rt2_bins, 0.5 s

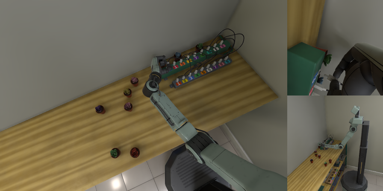R 765 -108 104, 9 -94 -33, 99 11 -2, 0, tips 23 42 129, 25 66 132, 8 54 77, -14 51 68. Base. Camera 347 191 840, 38 -8 -92, -45 -88 -11

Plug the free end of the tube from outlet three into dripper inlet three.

0 128 127 120 128 128 128 254 128 128 128 128 128 128 128 128 128 128 128 128 128 128 128
